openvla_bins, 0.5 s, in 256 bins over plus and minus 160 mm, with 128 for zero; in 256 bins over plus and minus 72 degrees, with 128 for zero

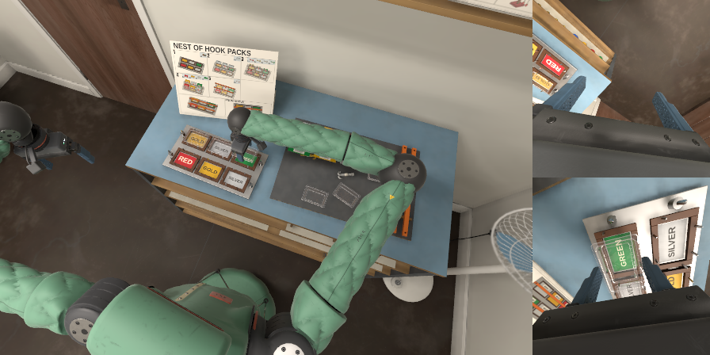R -84 -104 1031, -1 37 93, -38 86 -35, 65. L -583 -46 772, -2 37 93, -98 16 -8, 110. Base. Camera 1000, 2 -37 -93

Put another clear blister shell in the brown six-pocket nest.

127 136 148 128 128 128 144 128 128 128 128 128 128 255 128 128 128
